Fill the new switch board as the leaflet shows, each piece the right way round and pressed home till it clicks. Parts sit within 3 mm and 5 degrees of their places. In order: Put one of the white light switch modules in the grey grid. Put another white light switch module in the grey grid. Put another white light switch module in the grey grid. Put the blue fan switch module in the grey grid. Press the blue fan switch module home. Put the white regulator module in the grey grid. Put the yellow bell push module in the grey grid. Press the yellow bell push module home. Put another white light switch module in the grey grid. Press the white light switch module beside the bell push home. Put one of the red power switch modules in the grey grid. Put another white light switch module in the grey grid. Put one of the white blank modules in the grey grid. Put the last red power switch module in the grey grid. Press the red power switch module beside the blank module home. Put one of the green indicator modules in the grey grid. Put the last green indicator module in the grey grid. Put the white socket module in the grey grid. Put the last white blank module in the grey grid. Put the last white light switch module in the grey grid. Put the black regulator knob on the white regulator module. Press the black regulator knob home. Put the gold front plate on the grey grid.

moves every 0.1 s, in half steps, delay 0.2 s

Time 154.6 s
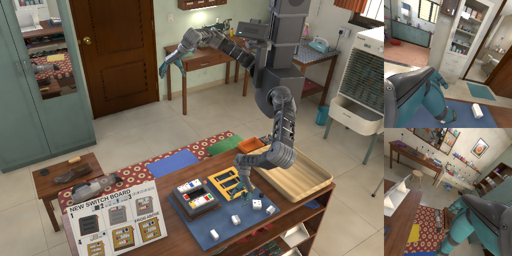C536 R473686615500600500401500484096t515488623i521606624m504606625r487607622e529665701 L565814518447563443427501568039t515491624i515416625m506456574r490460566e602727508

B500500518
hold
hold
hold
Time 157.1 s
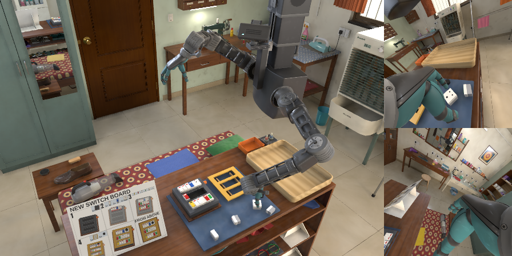C536 R476685606499600499403499477096t515488623i521606624m504606625r487607622e526665695 L588817524518598494470500405039t515491624i515416625m506456574r490460566e636713506

L521512508498426528500e586462532
L522512509493424528500e580468538
L523514511489424527500e580472542
L524514513485426525500e580488548
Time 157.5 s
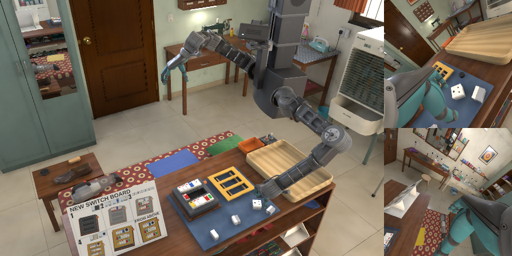C536 R476685606499600499403499477096t515488623i521606624m504606625r487607622e526665695 L592819526499600499524499403039t515491624i515416625m506456574r490460566e653705511

L522514514482426522500
L520516515481424520500
L520516515479428517500
L514514516481444511500
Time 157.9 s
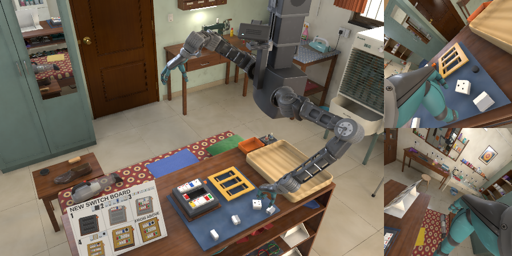C536 R476686606499600499403499477096t515488623i521606624m504606625r487607622e526665695 L595822528486598484572499430039t515491624i515416625m506456574r490460566e670702521

L508510512485462505500e520520519
L505506506488470503500e463486464
L500504504491472504500e433478439
L499504507490472507500e422492437
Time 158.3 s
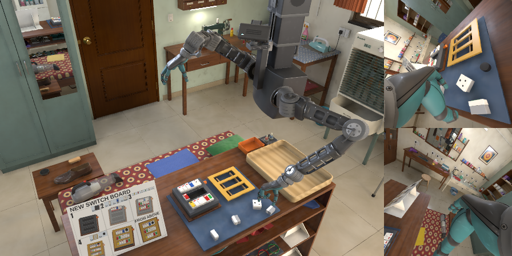C536 R476686606500600500403499477096t515488623i521606624m504606625r487607622e526665695 L598825530489593465594499466039t515491624i515416625m506456574r490460566e681708530

L502510510486464504500e400506430
L505514511483454501500e374530425
L505516511482448500500e358556434
L508516512479442497500e344576452
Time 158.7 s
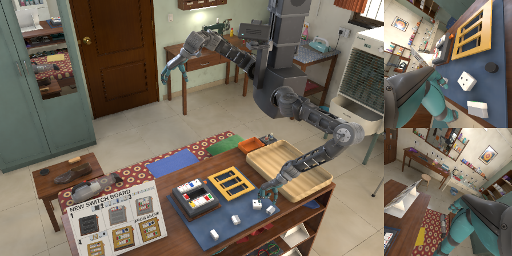C536 R476686606499600500403499478096t515488623i521606624m504606625r487607622e526665695 L599826531495590456599500489039t515491624i515416625m506456574r490460566e665706517

L508520512477438493500e348594473
L506522513476434491500e368602496
L509526514479430488500e400598514
L508524512481438487500e428582521
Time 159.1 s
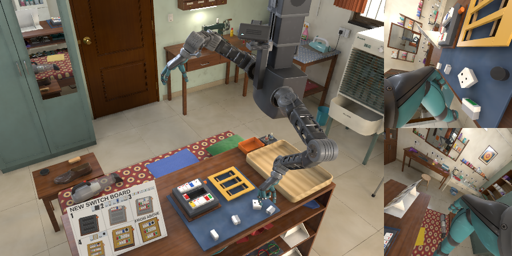C536 R476685606499600500403499478096t515488623i521606624m504606625r487607622e526665695 L601829532520581445594500535039t515491624i515416625m506456574r490460566e628726507

L506520508485452487500
L504514503491472491500
L500506500497488495500
hold
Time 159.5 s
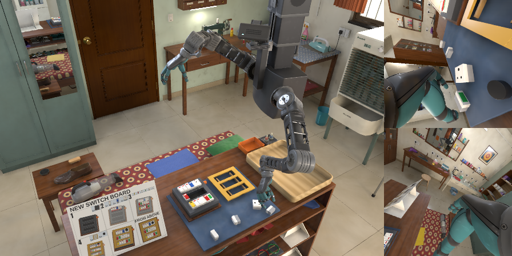C536 R476685606499600500403499477096t515488623i521606624m504606625r487607622e526665695 L604834534547572449573501568039t515491624i515416625m506456574r490460566e617739510

hold
hold
hold
hold
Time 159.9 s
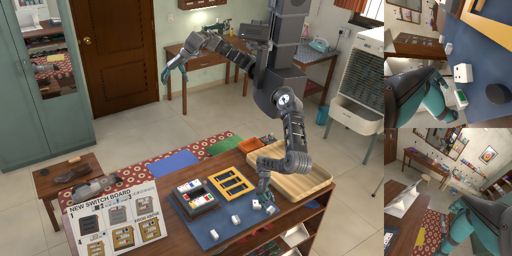C536 R476685606499600500403499477096t515488623i521606624m504606625r487607622e526665695 L604834534550571450571500570039t515491624i515416625m506456574r490460566e617739510

L501524497
L500546496501500497500
L501546497
L500530500
L500516500
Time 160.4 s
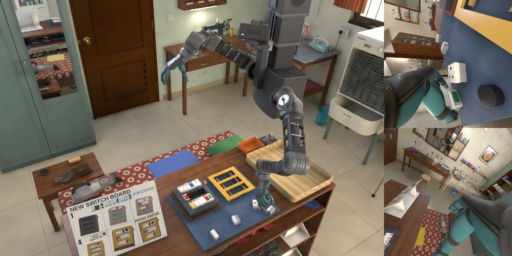C536 R476685606499600500403499477096t515488623i521606624m504606625r487607622e526665695 L604841534550570450571499570039t515491624i515416625m506456574r490460566e615743512

hold
hold
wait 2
Lt500488500i500512500
hold
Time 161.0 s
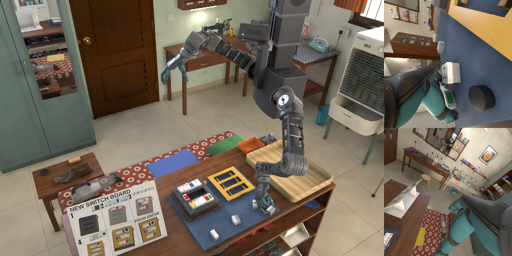C536 R476685606499600500403499477096t515488623i521606624m504606625r487607622e526665695 L604843534550571450571499570039t515491624i515416625m506456574r490460566e614744513

Lt500489500i500512500
Lt500502500i500501500
Lt501495499i501508499m500500499r500500499
Lt502486498i502515497m500500497r500500497
Lt501480496i502519495
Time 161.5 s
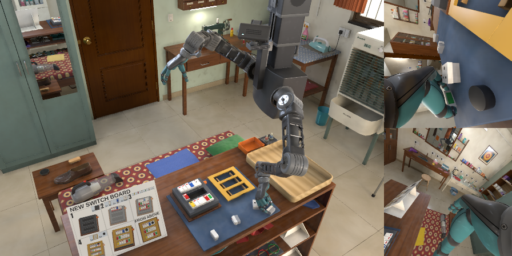C536 R476685606499600500403499477096t515488623i521606624m504606625r487607622e526665695 L604843534550571450571499570027t515483624i515426626m507456574r490460566e614744513

Lt501481496m500500497r500500497
L500486500501500502500t501478495i502520495m500500497r500500497
L496462500501498502500m500500497r500500497
L478436500506490508500m500500497r500500497
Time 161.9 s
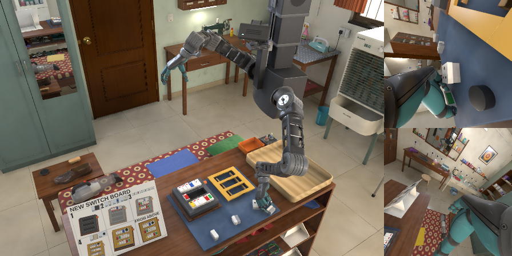C536 R476685606499600500403499477096t515488623i521606624m504606625r487607622e526665695 L604843534550571450571499570025t515482624i515428625m507456571r490460562e614744513

L445418501516480519500i503521495m500500497r500499497
L417416502523470529500e525432477
L398424504526462536500m500500497r500499498e514440482
L388438507527458543500
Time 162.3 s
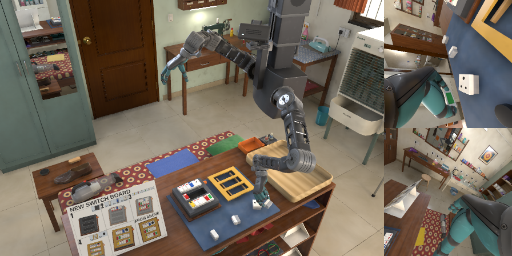C536 R476686606499600499403499477096t515488623i521606624m504606625r487607622e526665695 L596829534548579461564500577025t515481624i515427625m507456567r490459558e619735509

L384450506525456548500
L384460508522454551500m500499498r500499499
L384468508518452556500
L385478510512452558500
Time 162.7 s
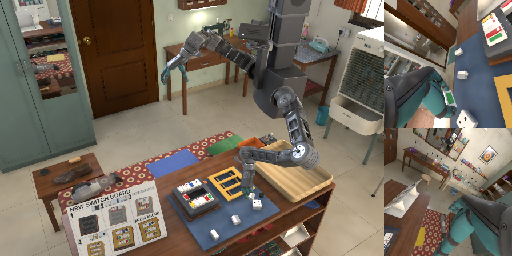C536 R476686606499600500403499477096t515488623i521606624m504606625r487607622e526665695 L572817537527596490537500593025t515481624i515427625m507456564r490459557e621726506

L386484512508452558500
L385490515503452558500e434532516
L383494515497452559500e421540524
L386500516493454554500
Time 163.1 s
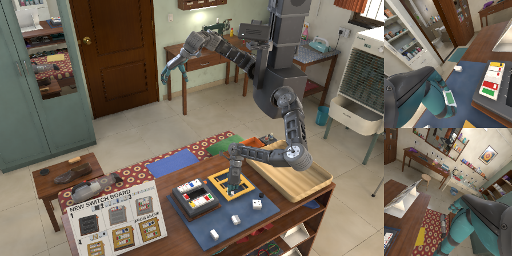C536 R476686606499600500403499477096t515488623i521606624m504606625r487607622e526665695 L546813539486599500501500600025t515481624i515427625m507455563r490458556e614728507

L396506518491460546500
L400512518488464541500e444590560
L397518516485466538500e462620582
L399528517485468534500e466626602
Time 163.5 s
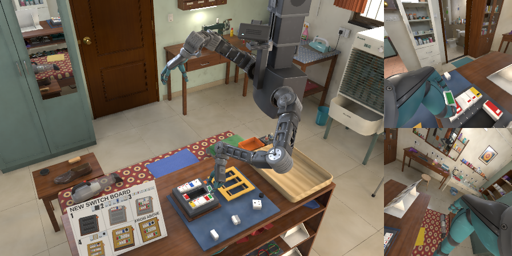C536 R476685606499600500403499477096t515488623i521606624m504606625r487607622e526665695 L518813542450585483467500594025t515481624i515427625m507455563r490458556e594744518

L417530513486474527500e470598596
L442526508491482518500e478564575
L470516503494492510500e488532541
hold
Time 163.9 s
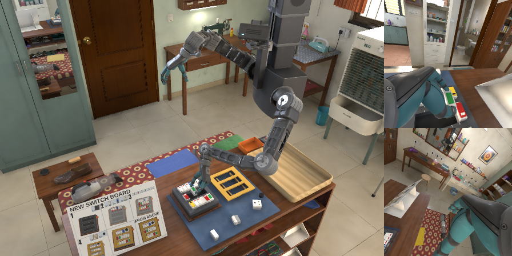C536 R476686606499600500403499478096t515488623i521606624m504606625r487607622e526665695 L499818545440572465449500586025t515481624i515427625m507455563r490458556e588765537

hold
hold
hold
hold
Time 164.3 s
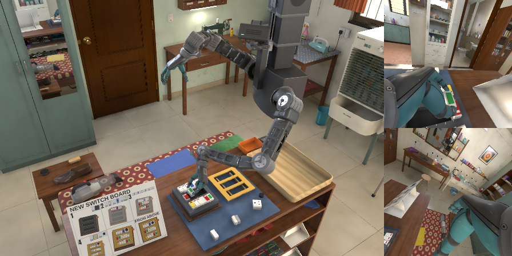C536 R476685606499600500403499477096t515488623i521606624m504606625r487607622e526665695 L498819545439571464449500586025t515481624i515427625m507455563r490458556e587766539

L499500498
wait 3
L499506503506504508500e520512504
L499514503511506515500e538524506
L503520501513504514500e539526508
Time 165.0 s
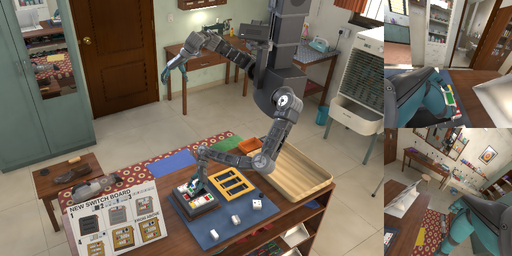C536 R476685606499600500403499477096t515488623i521606624m504606625r487607622e526665695 L498819545439570464449499586025t515481624i515427625m507455563r490458556e587766538

L501520497511502510500e530522508
L498518496510500506500e519516508
L499520498506500504500e513512509
L500516496e511510508
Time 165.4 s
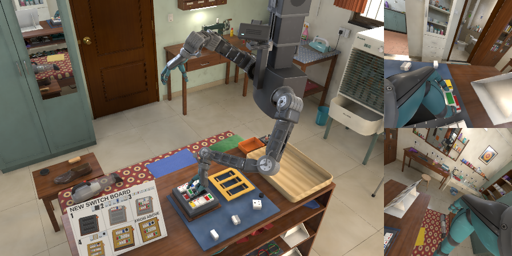C536 R476686606499600499403499477096t515488623i521606624m504606625r487607622e526665695 L498823545432568472452487587025t515481624i515427625m507455563r490458556e594771540

L502512495e509510509
L501508497494500496500e501512515
L499510503488500493500e492512521
L497512504488500493500e490512525
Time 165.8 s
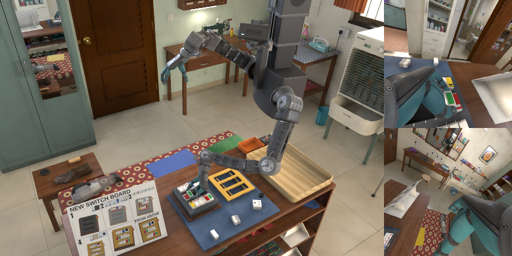C536 R476685606499600500403499477096t515488623i521606624m504606625r487607622e526665695 L498826545431567473452485587025t515482624i515428625m507455563r490458556e597773542

L498514505488500493500e491512524
Le494508516
hold
L500502500
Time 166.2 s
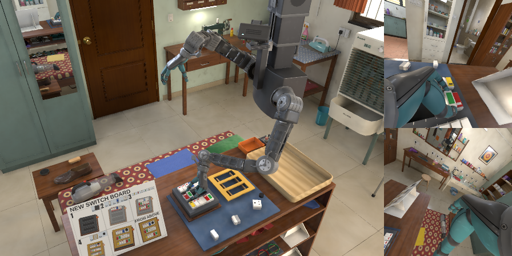C536 R476686606499600500403499477096t515488623i521606624m504606625r487607622e526665695 L497828545435568467452496587025t516482624i515428625m507455563r490458556e595775547

hold
L501504502t500474494i503524493r500499500
L500510500t502463488i505535487
L500516500499500498500t502461487i505536486e504508514
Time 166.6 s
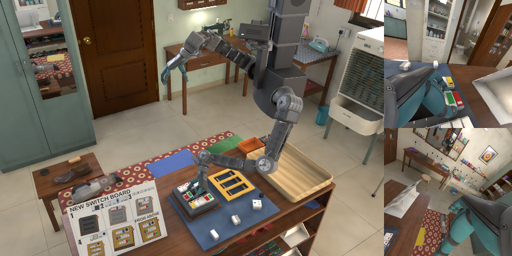C536 R476685606499600500403499477096t515488623i521606624m504606625r487607622e526665695 L497828545435568467452496587025t516482624i515428625m507455563r490457556e595776547

L503522501t502461486i505537485e507512519
L505528502498502496500e508514521
L504528500e506512517
L504526500t502461487r500500499e505510515
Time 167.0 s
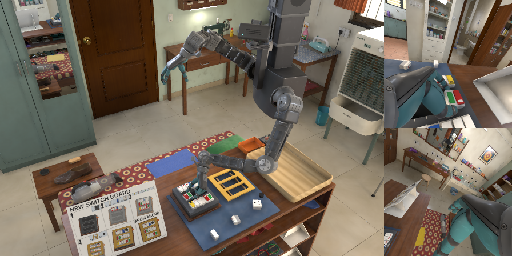C536 R476685606499600500403499477096t515488623i521606624m504606625r487607622e526665695 L497830545435568466451497587025t517481624i518428625m507455563r490457556e595777549

Le503508512
L504522500
L502514499504500498500
L499506498504500500500e503506507
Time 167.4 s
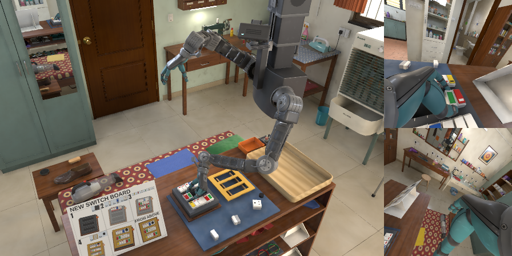C536 R476685606499600499403499477096t515488623i521606624m504606625r487607622e526665695 L497830546435568466452498588025t518482624i519429625m507455563r490457555e597779552

L499506498
L499506498
hold
hold
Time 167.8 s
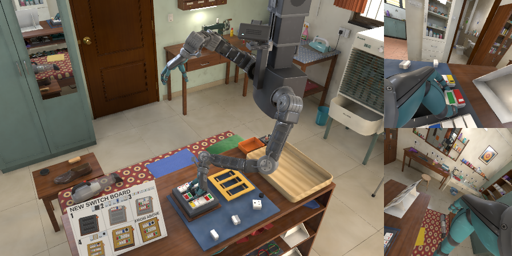C536 R476686606499600500403499477096t515488623i521606624m504606625r487607622e526665695 L497830545435568467452497588025t517482624i518429625m507455563r490457555e598780553

L499506498502498499500t502470491i502529490
Lt500489498i500510498e503506512
L500504500t500501500i500499500
L502500499t500503500i500497500e510508511
L504480498502504499500t500504500i500495500e518510509
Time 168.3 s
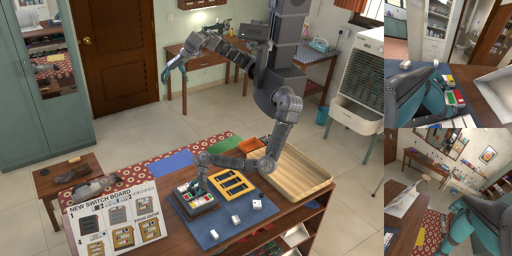C536 R476685606499600500403499477096t515488623i521606624m504606625r487607622e526665695 L497830545435568467451496587026t516483624i518429625m507455563r490457555e598780554

L514458498501508497500t500509500i499487500m500501505r500502504e534508497
L555456490502528490500t499507500i498490500m500501506r500503506
L594466484505550482500t499503500i498495500m500500506r500502508
L614480484505564478500t499499500m500500506
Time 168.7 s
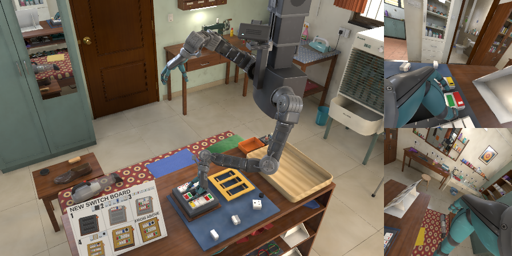C536 R476685606499600500403499477096t515488623i521606624m504606625r487607622e526665695 L499825545435570471456496590038t516490624i517418626m507456565r490458558e607781551

L607486487503570474500m500500505r500500504e622402374
L595492490501572473500e597374377
L591494490496574473500m500500502e571356389
L590500493493572472500r500500501e548346404
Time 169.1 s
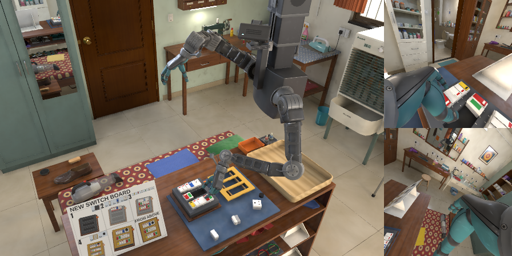C536 R476685606499600499403499477096t515488623i521606624m504606625r487607622e526665695 L522821544442581502500498600039t515491624i516416625m507456573r490460565e632763526

L585502493490572474500
L582502492486572476500
L583506494485572478500
L586508495482572480500
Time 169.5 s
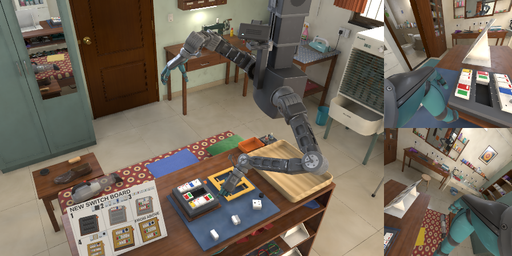C536 R476685606499600499403499477096t515488623i521606624m504606625r487607622e526665695 L540821543462590520544499590039t515491624i516416625m507456574r490460566e639739512

L587510497478572482500
L591512497475570485500
L595516499475570490500
L602520500476568491500
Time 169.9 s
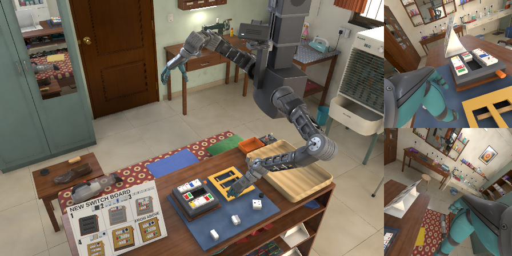C536 R476685606499600499403499477096t515488623i521606624m504606625r487607622e526665695 L559823542488597520584499555039t515491624i516416625m507456574r490460566e635711506

L601524499478562495500
L583526498483548497500
L560522500488532499500
L531512501494516501500
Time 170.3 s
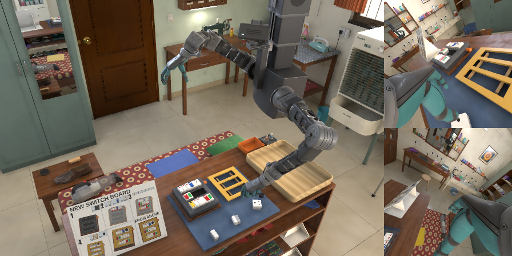C536 R476685606499600499403499477096t515488623i521606624m504606625r487607622e526665695 L581826541500600505600500509039t515491624i516416625m507456574r490460566e632699506

hold
hold
L497500499
hold
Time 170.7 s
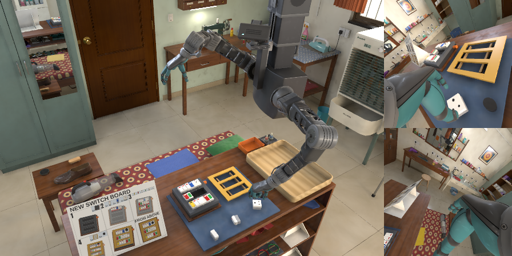C536 R476685606499600500403499477096t515488623i521606624m504606625r487607622e526665695 L589829541500600500600500494039t515491624i516416625m507456574r490460566e632699506

hold
hold
L505508496501500497500
L509516491502500495500
L507528492
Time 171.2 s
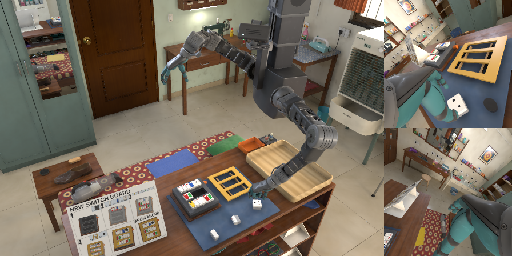C536 R476685606499600500403499477096t515488623i521606624m504606625r487607622e526665695 L589829541501600500600499494039t515491624i516416625m507456574r490460566e632699506

L503534496
L500534500
L500526500
L500514500
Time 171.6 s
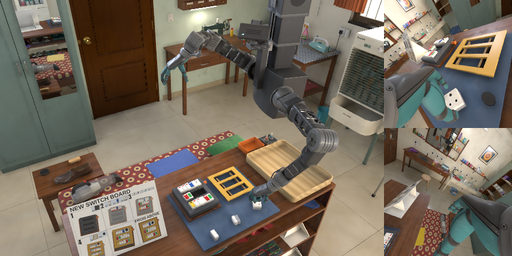C536 R476686606499600500403499477096t515488623i521606624m504606625r487607622e526665695 L590836540503600501600497494039t515491624i516416625m507456574r490460566e634704506

hold
hold
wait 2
L500500500502500499500t500489500i499512500
hold
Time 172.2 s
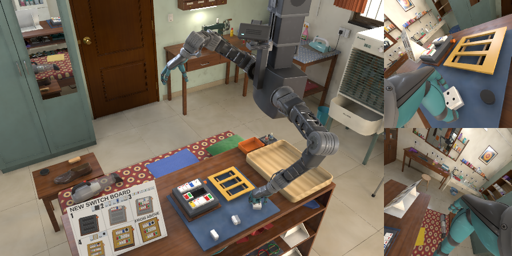C536 R476685606499600500403499477096t515488623i521606624m504606625r487607622e526665695 L590838540503600501600497494039t515491624i516416625m507456574r490460566e636708506

Lt500489500i500512500
Lt500502500i500502500
Lt500495499i501508498m500500499r500500499
Lt501486497i502516496m500500497r500500497
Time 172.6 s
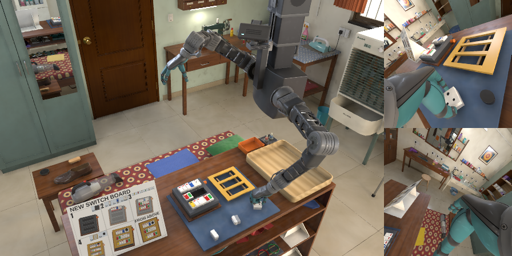C536 R476685606499600500403499477096t515488623i521606624m504606625r487607622e526665695 L590838540503600502600497494027t515483625i515426626m507456574r490460566e636708506

Lt502479496i503519495
Lm500500497r500500497
L497486499t501479496i502520495m500500497r500500497
L494460501500502500500m500500497
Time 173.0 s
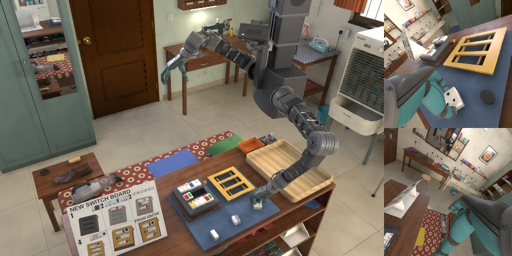C536 R476685606499600500403499477096t515488623i521606624m504606625r487607622e526665695 L590838540503600502600497494025t515483624i515428625m507456571r490460563e636708506

L472438502498510501500m500500497r500500497
L435424508498520501500
L402428513500530500500m500500497r500499497e467444505
L383440514500538500500e461468503
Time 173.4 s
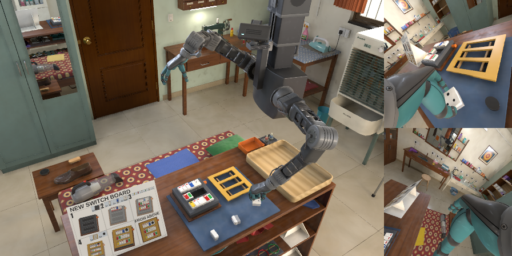C536 R476686606499600500403499477096t515488623i521606624m504606625r487607622e526665695 L584827540503600501599497487025t515483624i514428625m507456567r490460559e631697506

L380458513500542500500m500500497r500499498e455492499
L384470513501540502500
L389478513501538502500
L387484514500538504500m500499499r500499499
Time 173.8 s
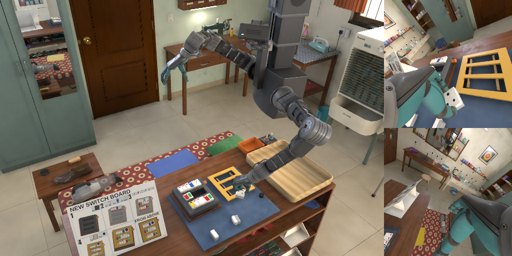C536 R476686606499600500403499477096t515488623i521606624m504606625r487607622e526665695 L562818543503600500592497462025t515483624i514428625m507456564r490458557e624693506

L385488515500540504500
L402492513501534502500
L427496510501524502500
L447498505501516502500e461514507
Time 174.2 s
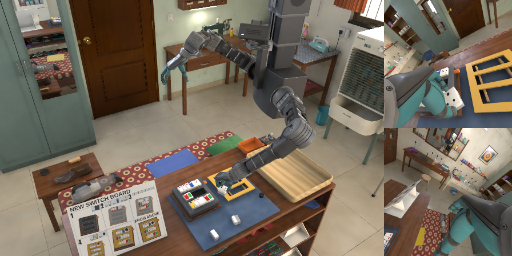C536 R476685606499600500403499477096t515488623i521606624m504606625r487607622e526665695 L539815545502600499578498437026t515483624i514428625m507455563r490457556e609696507

L456500505501514502500e455500512
L454500506499514503500e438484523
L454502506499514503500e420472536
L456502505500514500500e410466547
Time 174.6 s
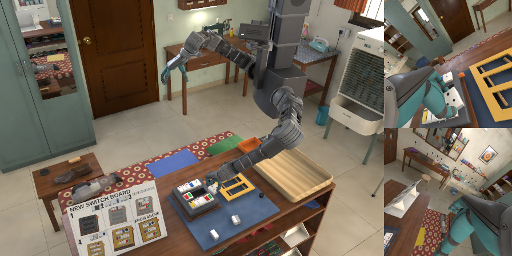C536 R476686606499600500403499477096t515488623i521606624m504606625r487607622e526665695 L527816547501600500568499427026t515483624i514428625m507455563r490457556e594698510

L459504506500512500500e406466558
L463506506500510500500e405468569
L469504506498508501500e419476567
L478498501e453484545
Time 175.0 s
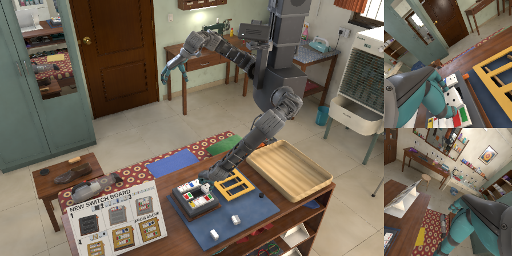C536 R476685606499600500403499477096t515488623i521606624m504606625r487607622e526665695 L519816548501600500562499421026t515483624i514428625m507455563r490457556e580692518

Le482494517
hold
hold
hold
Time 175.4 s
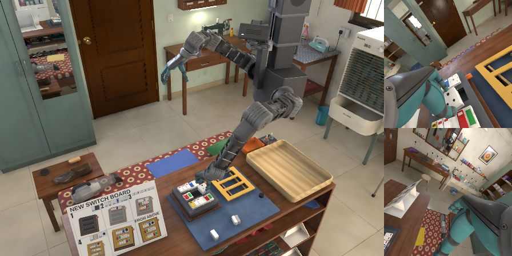C536 R476685606499600500403499477096t515488623i521606624m504606625r487607622e526665695 L515816548500600499560499420026t515483624i514428625m507455563r490457556e568689528

hold
L504500498 B500500499
L505500497 B500500497
L508500494500498500500 B500500495
L509500491 B500500494
L510500489500496500500 B500500493
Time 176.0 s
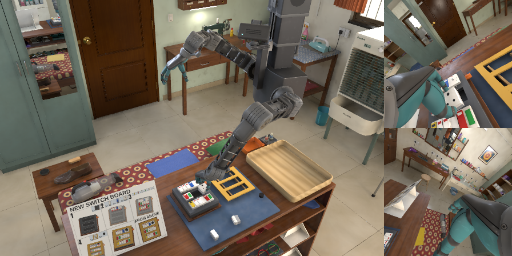C536 R475685607499600500402499478096t515488623i521606624m504606625r487607622e526665696 L516816549500600499560499420026t515483624i514428625m507455563r490457556e568689528

L511500486 B500500491
L515500484500496500500 B500500489
L518500483500494500500 B500500488
L521500479500494500500 B500500486
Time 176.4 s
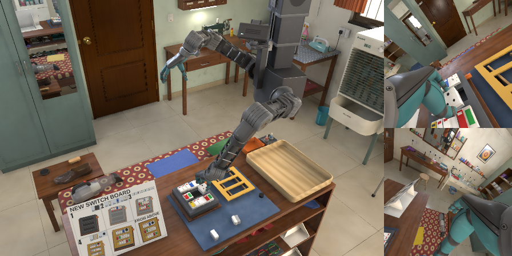C536 R475686610499600499402499480096t515488623i521606624m504606625r487607622e527665698 L516816548500600499559499420026t515483624i514428625m507455563r490457556e568689527

L521500479500494500500 B500500485
L523500478500494500500 B500500484
L526500475500494500500 B500500483
L527500472500492500500 B500500481
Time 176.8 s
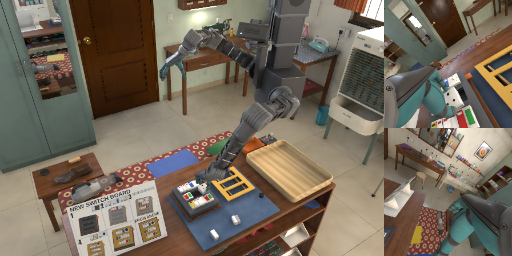C536 R473685617499600499401499485096t515488623i521606624m504606625r487607622e530665702 L516816548500600499560499420026t515483624i514428625m507455563r490457556e567688525

L527500472500492500500 B500500480
L529500473500492500500 B500500479
L532500469500492500500 B500500479
L533500467500490500500 B500500478
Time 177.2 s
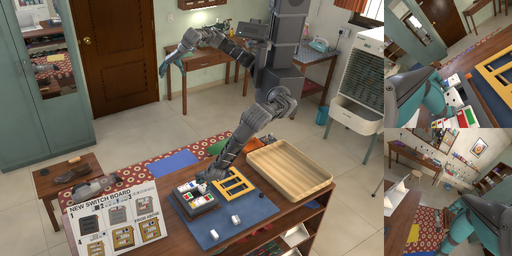C536 R471685625499600499400499491096t515488623i521606624m504606625r487607622e533665707 L516816548500600499560499420026t515483624i514428625m507455563r490457556e566688523

L533500467500490500500 B500500477
L533500467500490500500 B500500476
L535500466500492500500e530492484 B500500476
L537500467502490499500e530494484 B500500476
